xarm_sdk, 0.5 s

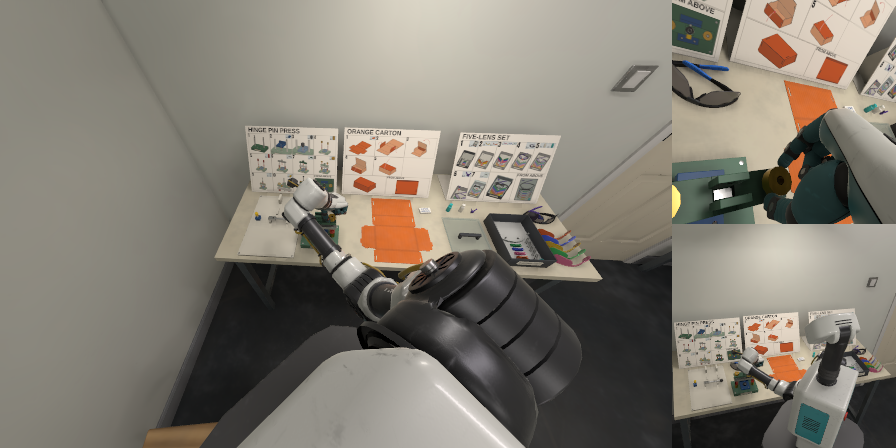R 468 -403 135, -1 1 -100, 15 -99 -1, 15, tips 14 26 124, 16 68 125, 6 44 71, -10 40 62, -21 39 56. Base. Head -41 51. Camera 50 -54 763, 47 -42 -78, -66 -75 0
arm.set_servo_cartesian([468.4, -403.1, 134.9, -179.6, 0.4, 8.6])
arm.set_gripper_position(134)
arm.move_thumb(13.8, 25.5, 124.1)
arm.move_index(15.6, 67.9, 124.7)
arm.move_middle(6.2, 43.5, 70.6)
arm.move_ring(-9.6, 40.2, 62.2)
arm.move_little(-21.3, 39.4, 55.9)
base.move(0.0, 0.0, 0.0)
head.move(-41.4, 50.9)

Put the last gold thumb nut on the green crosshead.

arm.set_servo_cartesian([468.1, -403.8, 135.2, -179.5, 0.0, 75.5])
arm.set_gripper_position(146)
arm.move_thumb(14.2, 24.1, 124.1)
arm.move_index(15.7, 68.8, 124.7)
arm.move_middle(6.2, 43.5, 72.6)
arm.move_ring(-9.6, 40.2, 63.6)
arm.move_little(-21.4, 39.5, 57.4)
base.move(-0.1, 0.1, 0.0)
